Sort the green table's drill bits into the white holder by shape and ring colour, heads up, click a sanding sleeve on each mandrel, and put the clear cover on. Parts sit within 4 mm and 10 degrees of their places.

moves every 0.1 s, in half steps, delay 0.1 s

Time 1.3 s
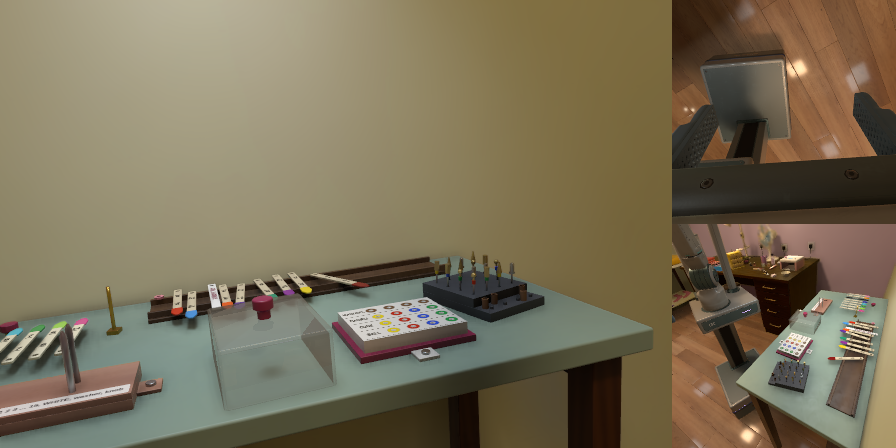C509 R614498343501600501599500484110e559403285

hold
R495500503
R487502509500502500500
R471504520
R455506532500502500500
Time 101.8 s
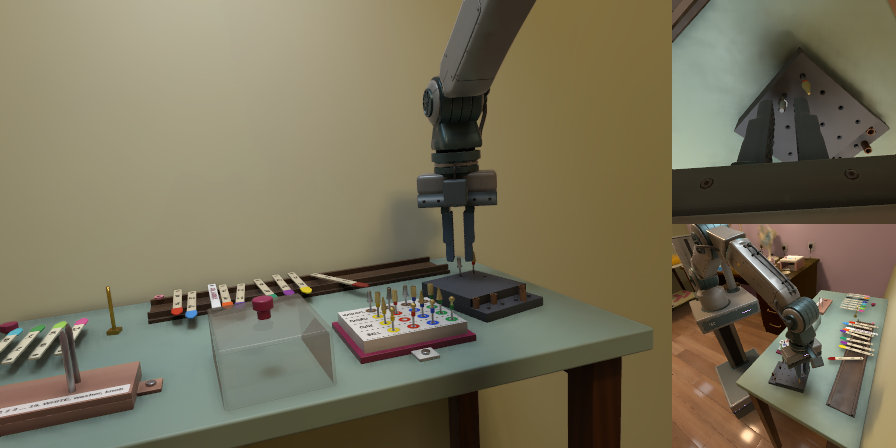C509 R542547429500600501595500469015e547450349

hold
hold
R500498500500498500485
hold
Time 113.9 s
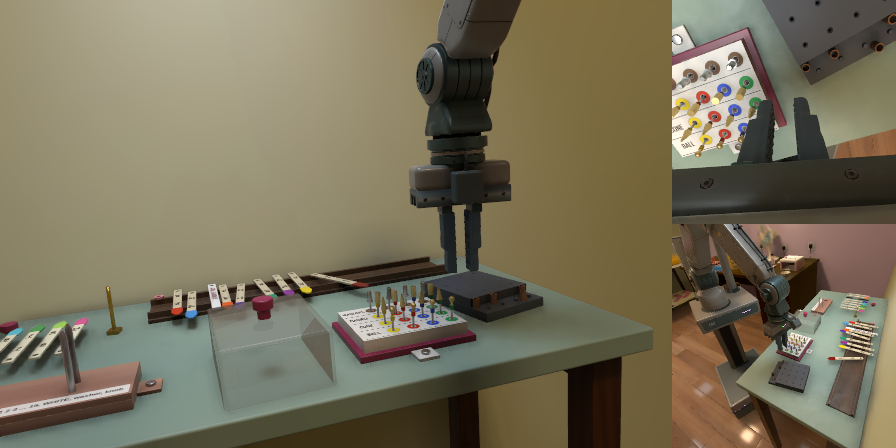C509 R535542397500600501600500506015e550427331

R527524511500480500500
R515522505
R509520502
R504516501
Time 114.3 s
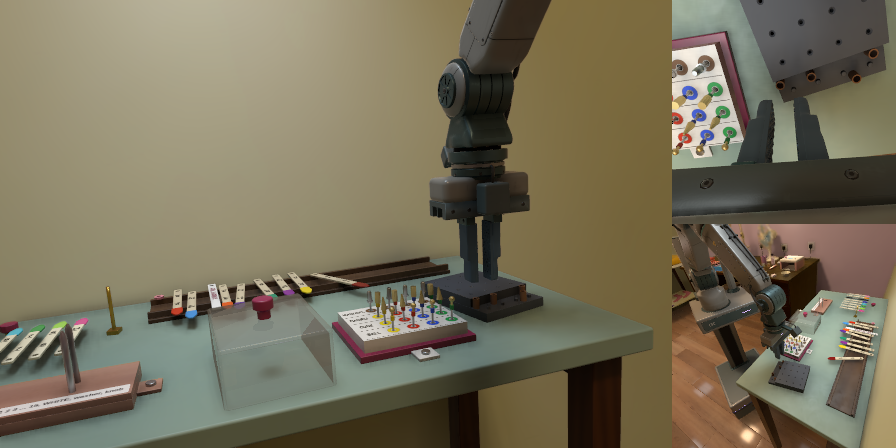C509 R541546399500600501598500521015e554430334

R502512500
hold
hold
hold
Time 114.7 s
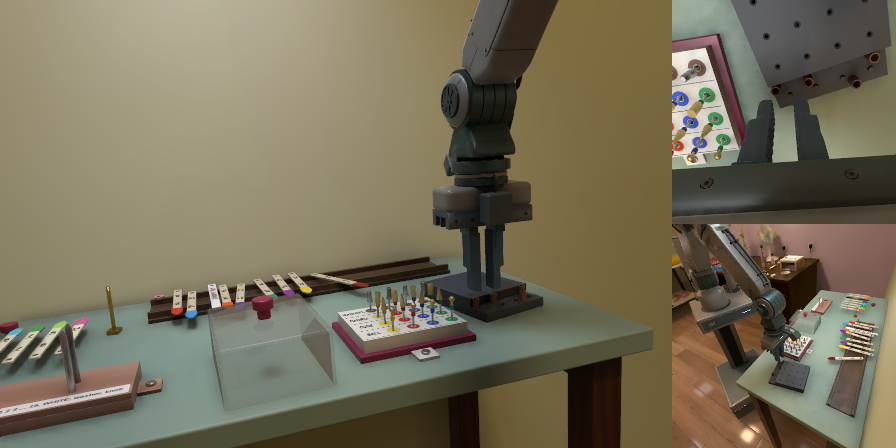C509 R542549400500600501598500521015e554432335

R496500501500486500500
R495500503500470500500
R495500503500464500500
R496500503500466500500
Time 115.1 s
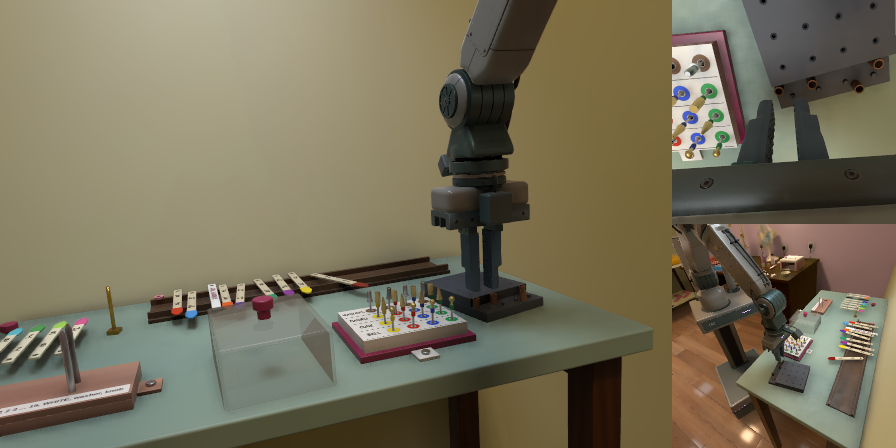C509 R541549400500600501595500531015e555432336

R498502500500478500500
hold
hold
hold
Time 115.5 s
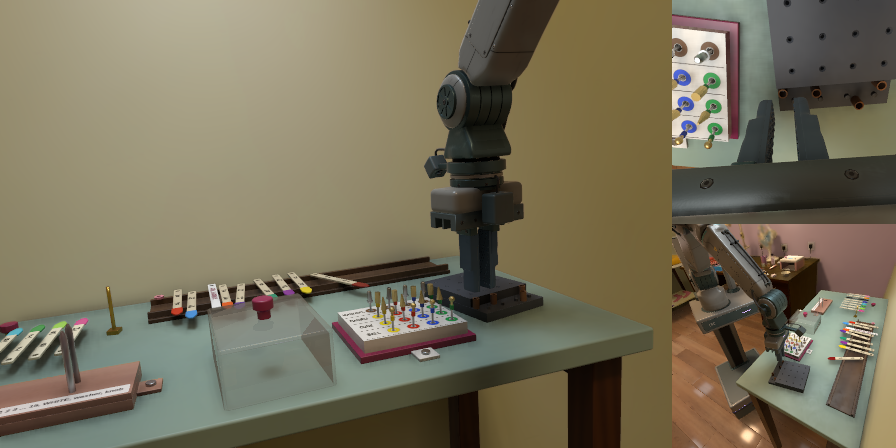C509 R541549400500600501589499546015e556433336

R498510500
R498520500
R500528500
R502524500
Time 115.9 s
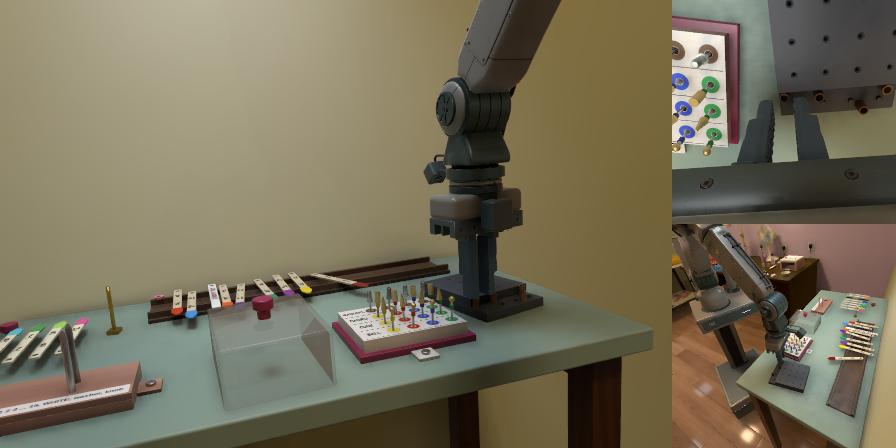C509 R540552400500600501589500546015e556434337

R502516500
R500506500
hold
R500498500500500500492
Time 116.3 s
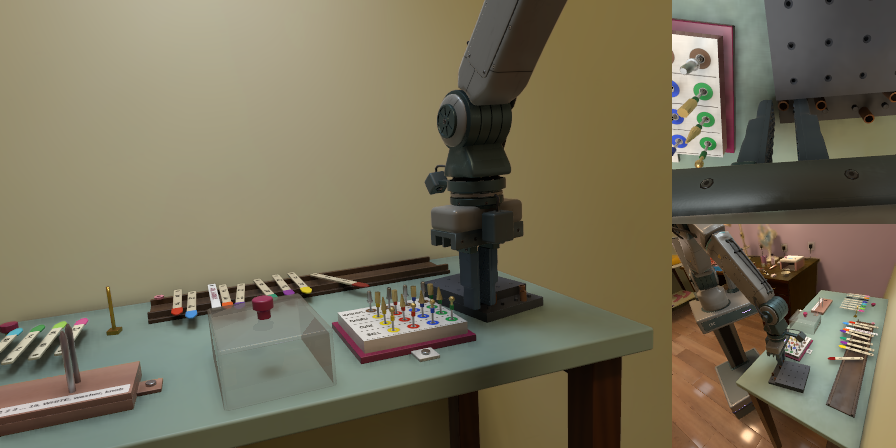C509 R540555400500600501589499545015e556436338

hold
hold
hold
R500500500500500500497
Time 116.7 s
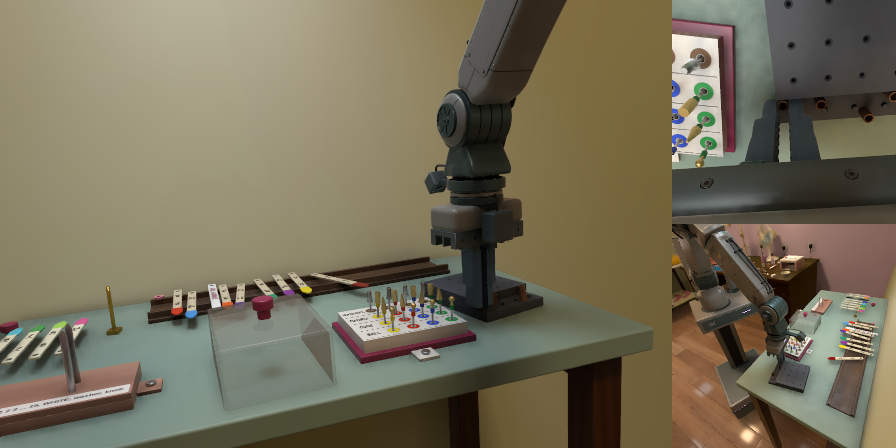C509 R540555400500600501589499545007e556435338

R500494500500500500506
R500486500
R500472500
R498458498
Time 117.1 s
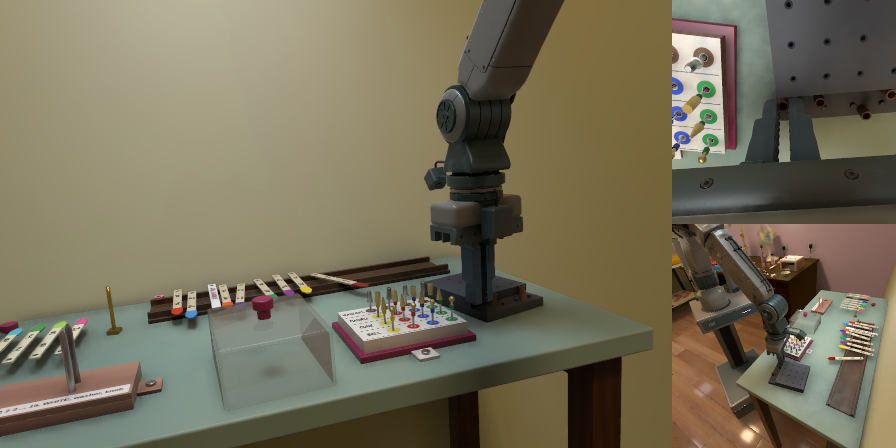C509 R540553400500600501589499545007e556435338

R477438499500506500500
R453428499500512500500
R420442500500516500500
R402468500500518500500e453492497
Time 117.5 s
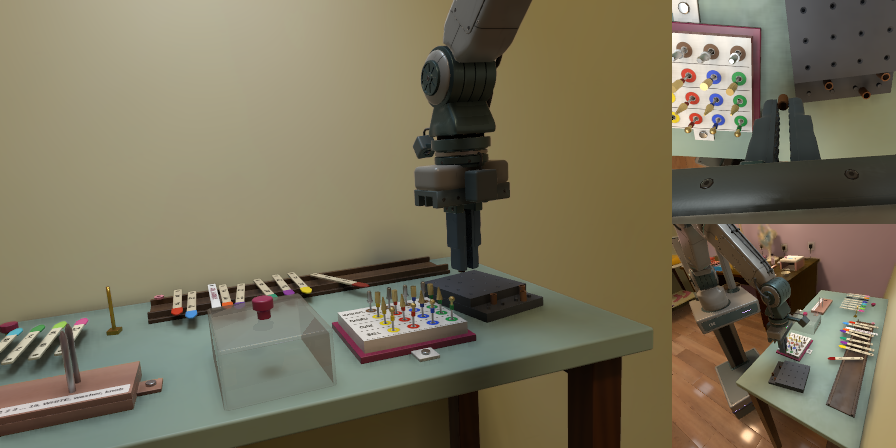C509 R534540400500600501591499541007e553429333

R396492499500518500500
R406502499500518500500
R434510499500512500500
R463514499500506500500
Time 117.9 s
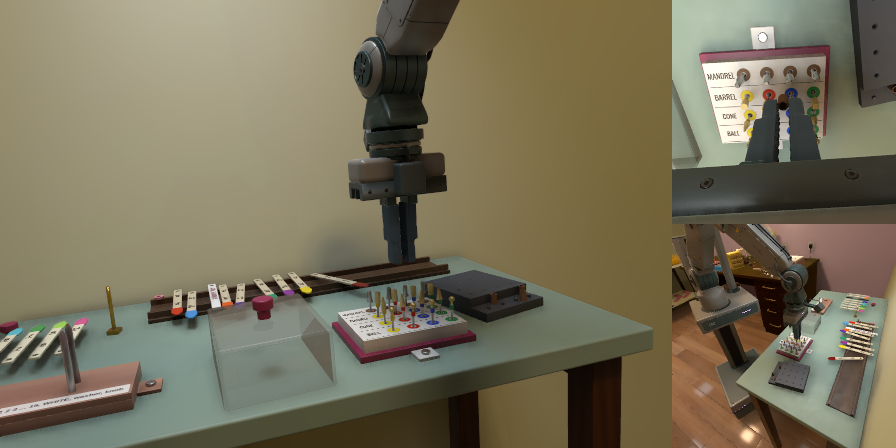C509 R514538400500600501596499529007e543429333

R488512500
hold
hold
R502500500
hold
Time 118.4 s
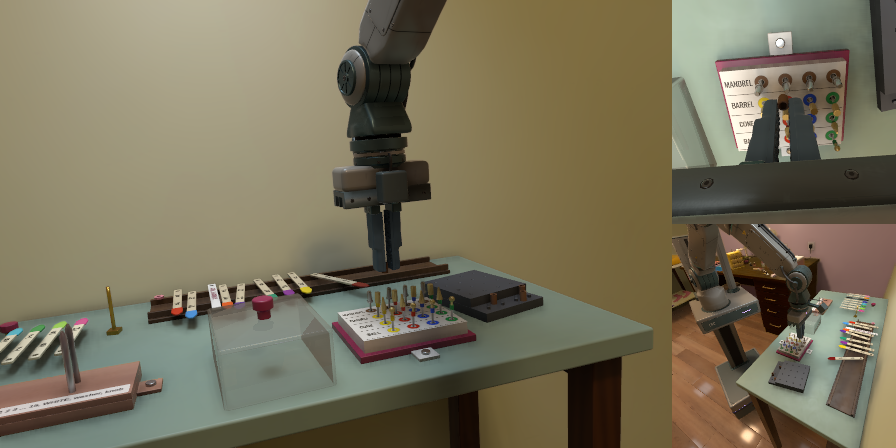C509 R511540400500600501596499527007e540430335

hold
R502506500
R504514497
R505520497
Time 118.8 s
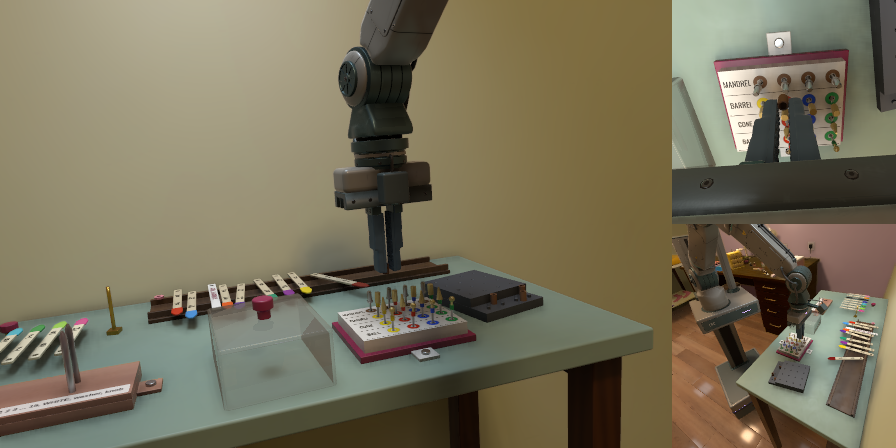C509 R511541400500600501596499527007e540430335

R504522497500500500490
R502520498
R500514500
R498510500
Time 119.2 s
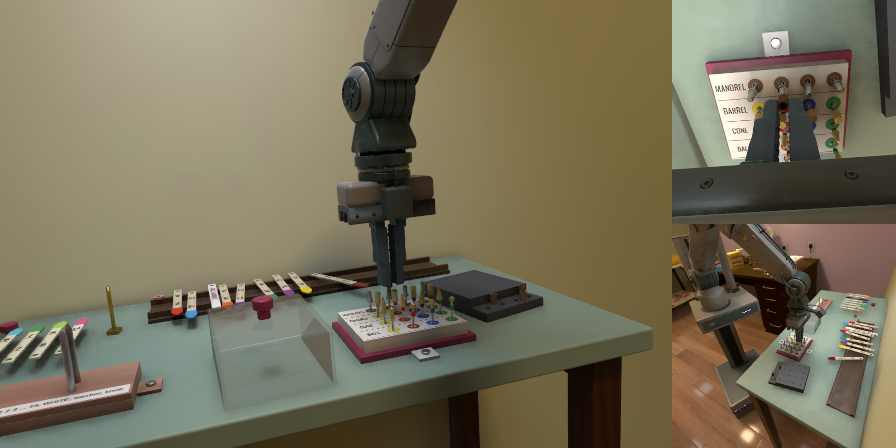C509 R512545399500600501596499527007e540432336

R498510502
R498512500
R500514500
R500514500
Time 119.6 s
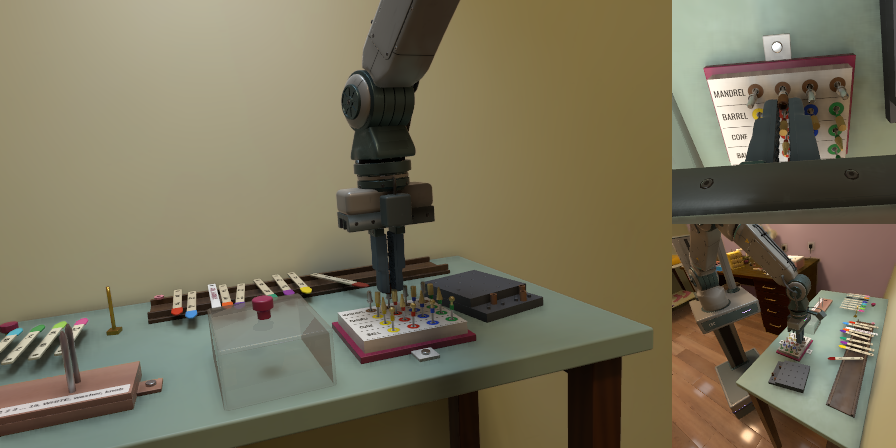C509 R512548399500600501596499528007e540433337

R500516500
R500520500
R502524498
R502522498
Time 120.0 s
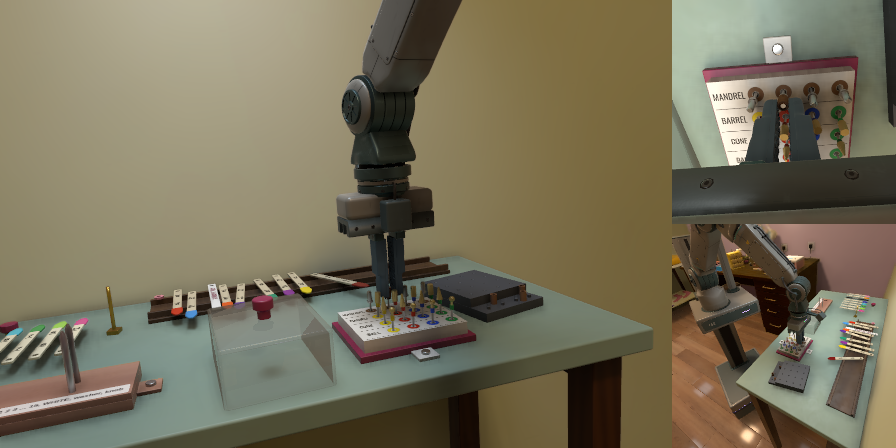C509 R512549400500600502596499528008e539434338

hold
hold
hold
R502506498
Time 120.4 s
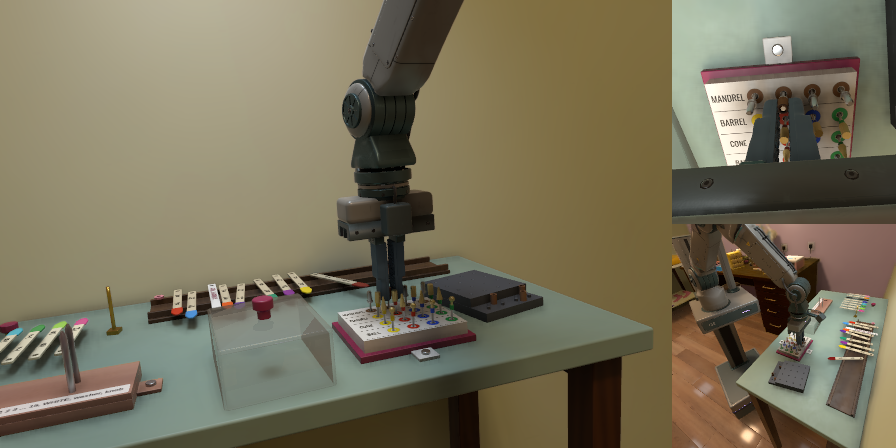C509 R512550399500600502596499528007e539434338

R502500498498500500510
R500498500498500500505
hold
R500492500
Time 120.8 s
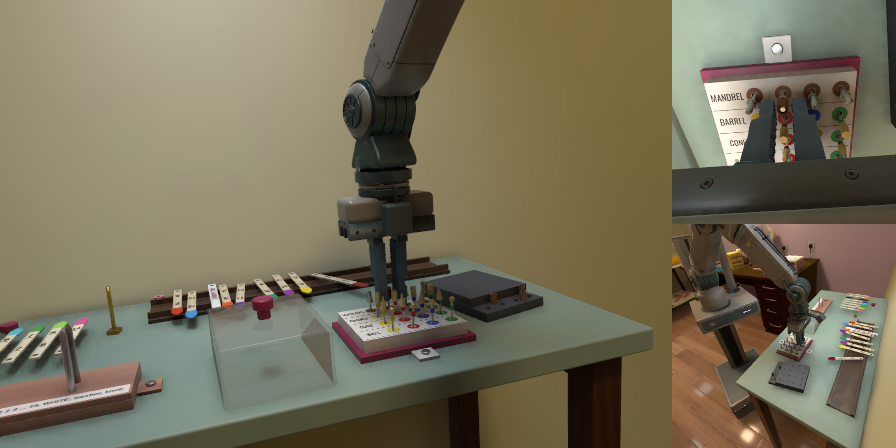C509 R512550399500600501596500528012e539434338

R500490500
R502492500500500500488
hold
R500500500
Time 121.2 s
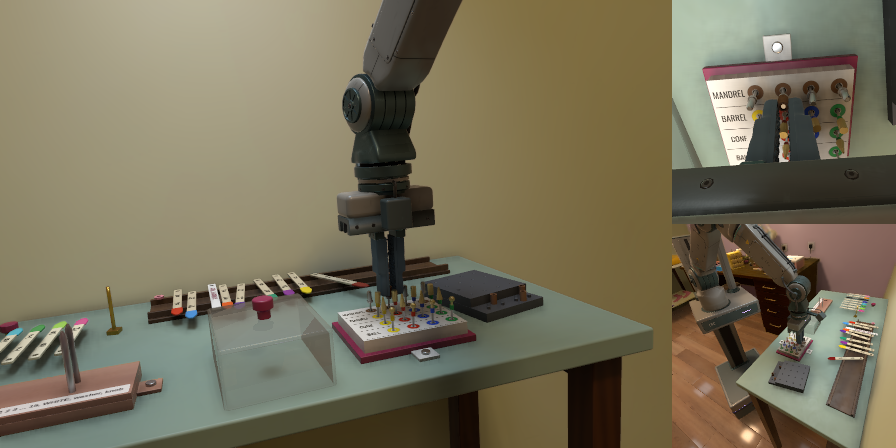C509 R512548399500600501596500528007e540434338

hold
R500498500
R500496500
R500494500
hold
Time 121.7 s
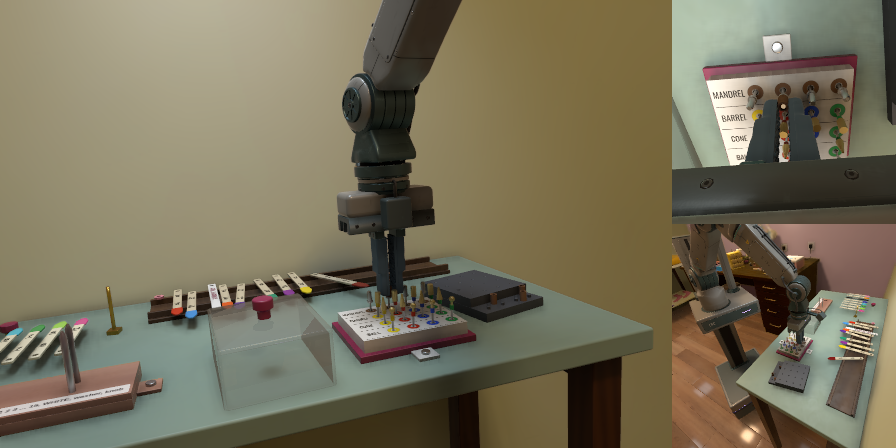C509 R512548399500600501596500528007e540433338

hold
hold
R500504500
R500506500
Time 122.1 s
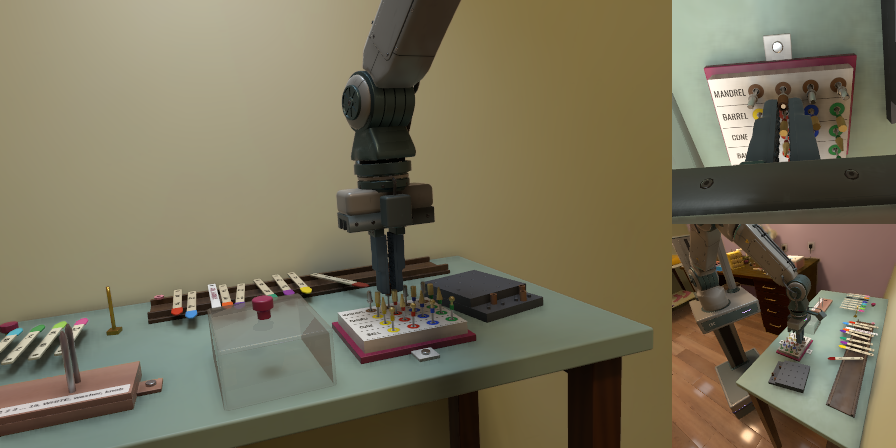C509 R512547399500600501596500528007e540433337

hold
R500502500500500500510
R500500500500500500505
hold
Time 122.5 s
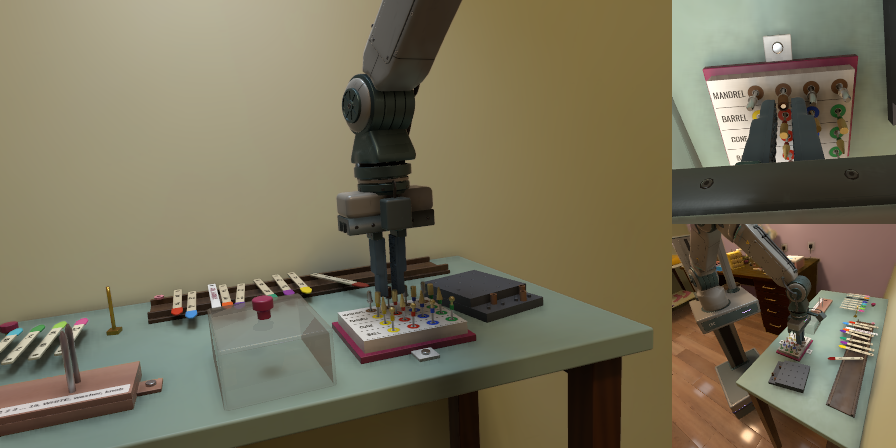C509 R512548399500600501596500528017e540434338

hold
R502496500
R502482500
R506468499
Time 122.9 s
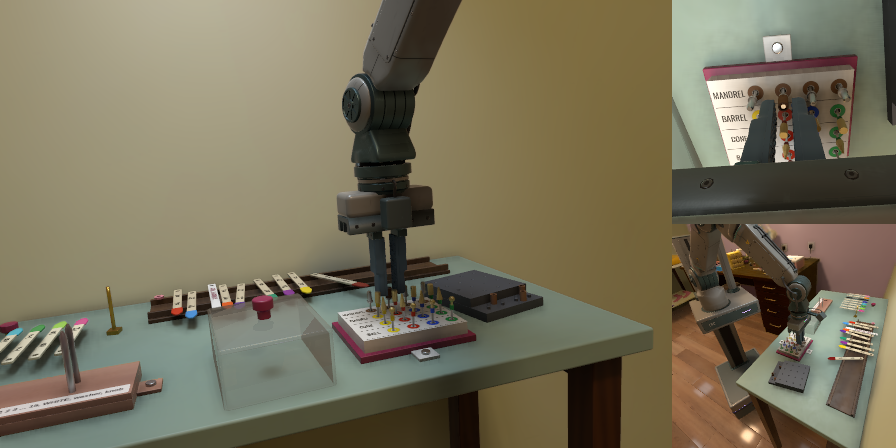C509 R512548399500600501596500528012e540434338

R531464502500494500500
R562472506500488500504
R588484511500486500500
R598496511500484500500
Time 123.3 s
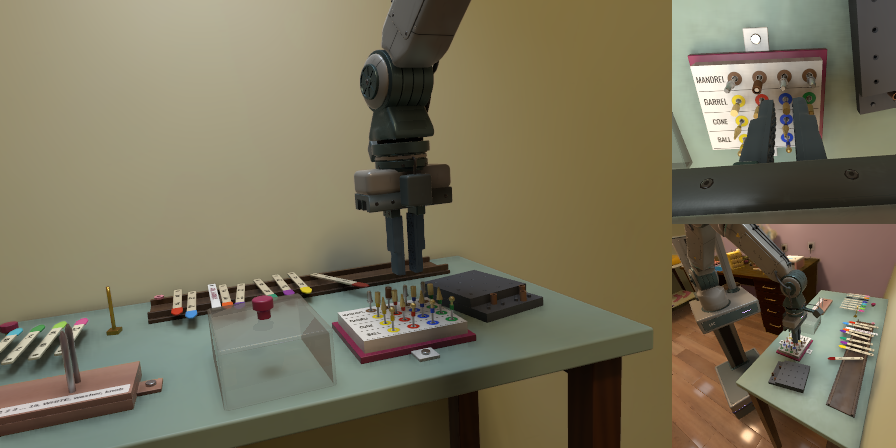C509 R520541400500600501595500533016e544430335

R602502512500484500500
R600508510500484500500
R584522509500488500500
R563536508500490500500
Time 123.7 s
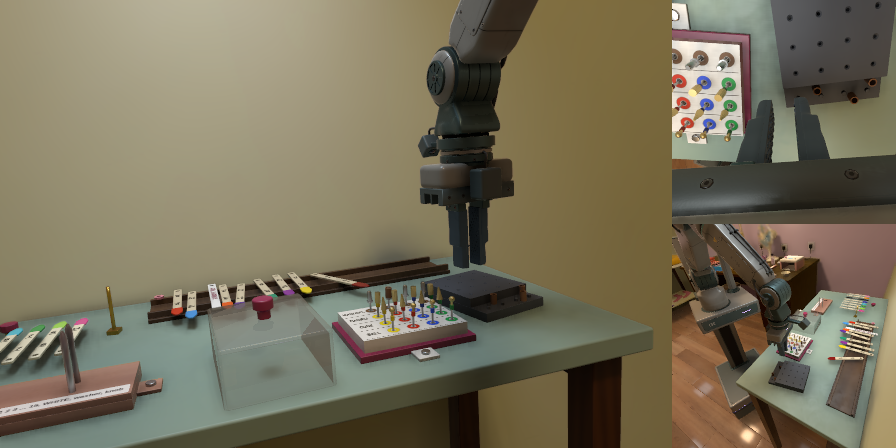C509 R540542403500600501590500543016e555430334

R535538503
R515530501
R502516500
hold
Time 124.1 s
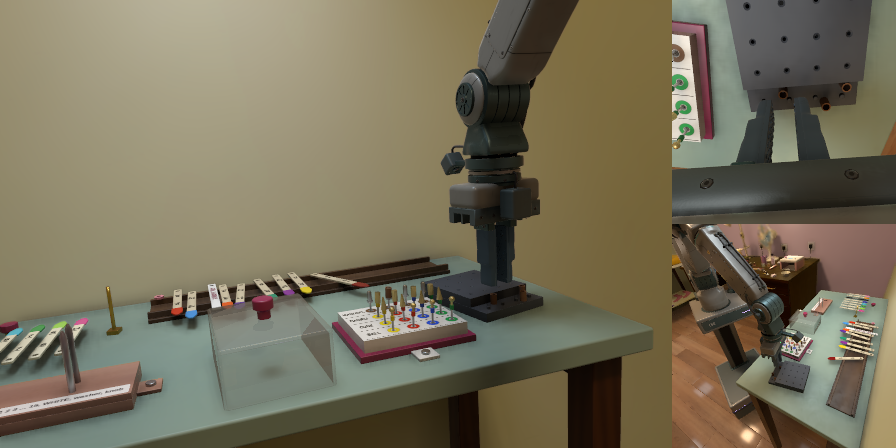C509 R547549403500600500589500546016e560434337

hold
hold
R500510498
R500520498
R500526500
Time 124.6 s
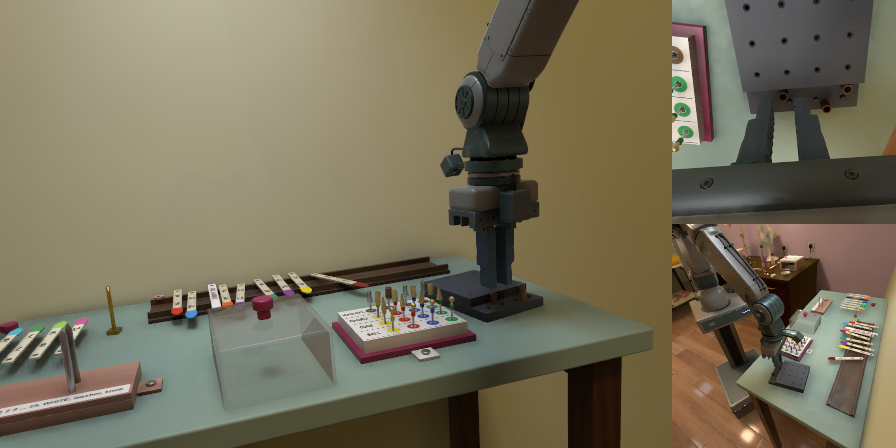C509 R547550403500600501589500546016e560435337

R500524500
R500514500
hold
hold
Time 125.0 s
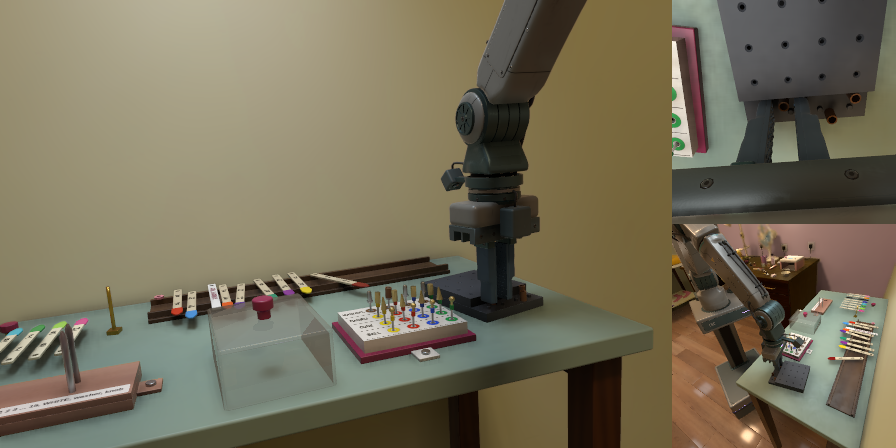C509 R547554403500600500589500546016e560437339

R500500500500500500491
hold
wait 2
R500496500
R500492500
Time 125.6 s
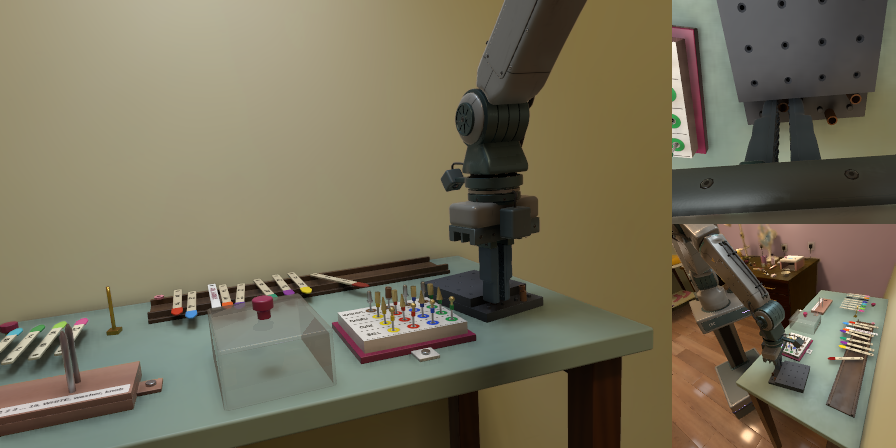C509 R547554403500600501589500546008e560437339

R500480500
R500464500
R488446500500502500500
R467432499500510500500
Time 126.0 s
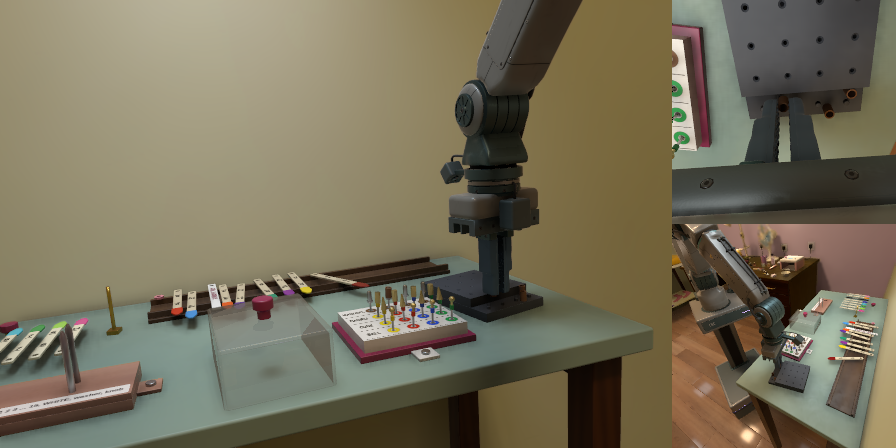C509 R547551403500600501589500546008e560435337

R436436497500516500500e469468478
R407456495500518500500
R394482493500518500500
R399496494500518500500
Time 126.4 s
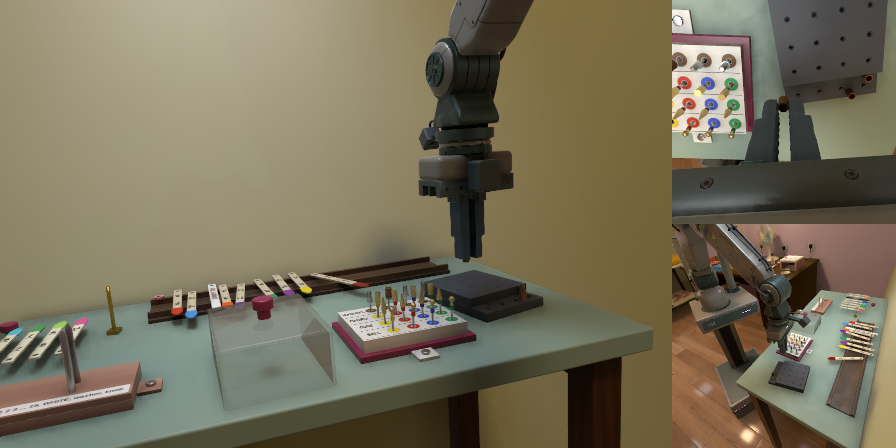C509 R535539403500600501593500537008e554429333

R420506496500514500500
R450514496500508500500
R477516499500504500500
R494508499
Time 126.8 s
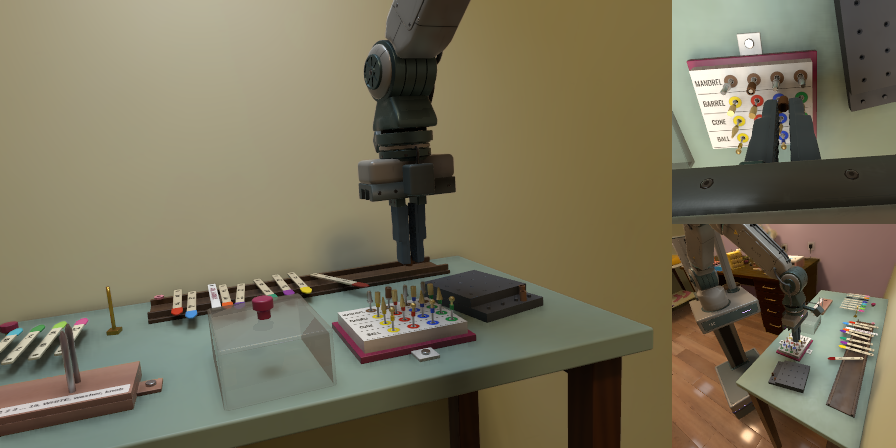C509 R518539402500600501596499528008e544430334

hold
hold
R500506498
R498514498
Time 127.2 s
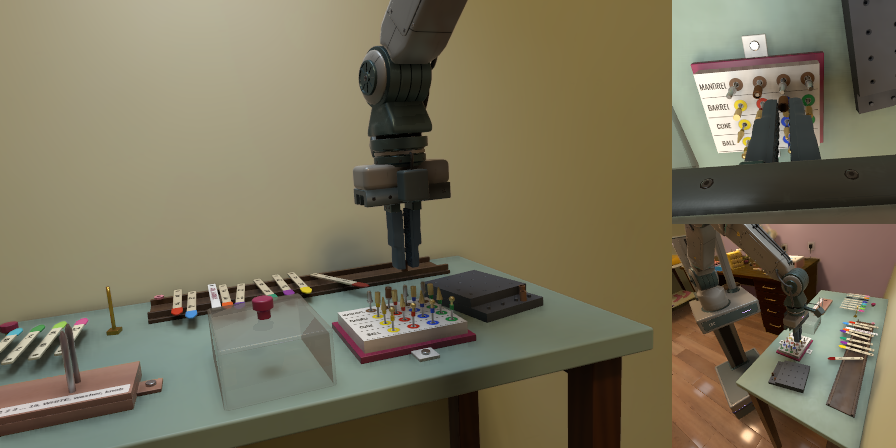C509 R517540401500600501596500527008e543430335

R498520498
R500522498
R500518498
R500514500
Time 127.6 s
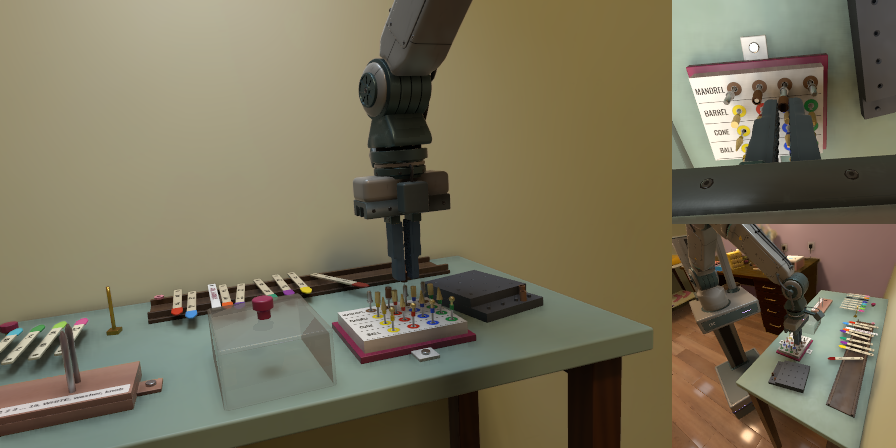C509 R517545401500600501596500527008e543432336

R500512502
R502512502
R502512502
R500512500
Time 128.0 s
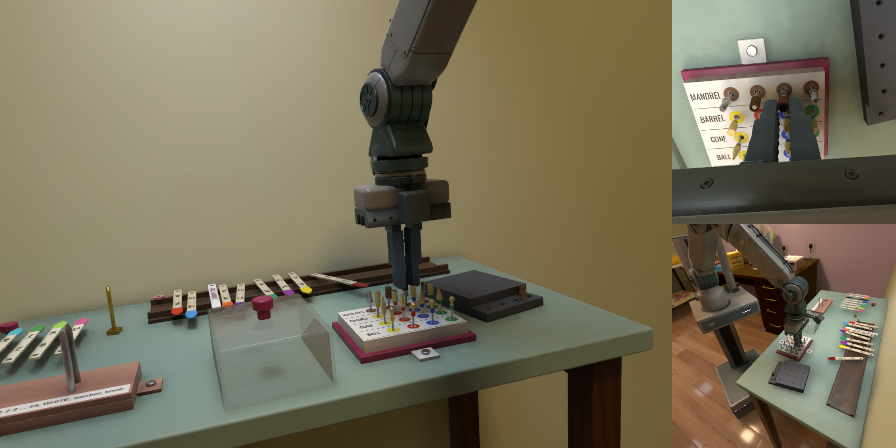C509 R517547401500600501596500527008e543433337

R500512500
R500512500
R502516500
R500514500
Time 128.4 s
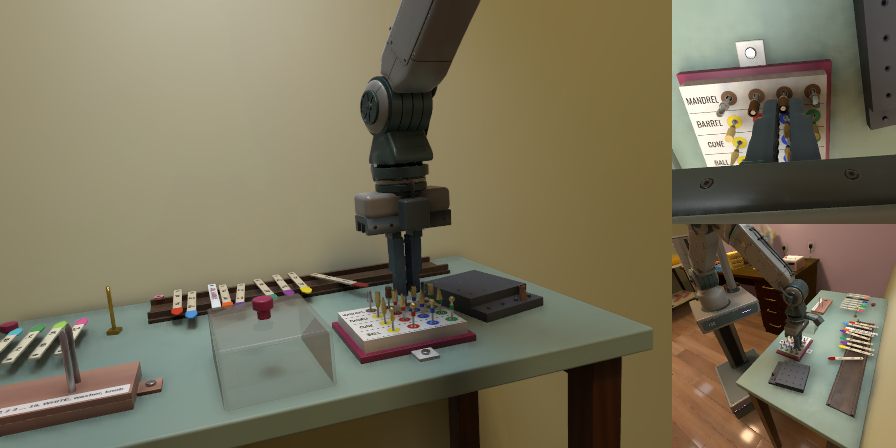C509 R517549401500600501596500527008e542434338

hold
R502508500
hold
hold
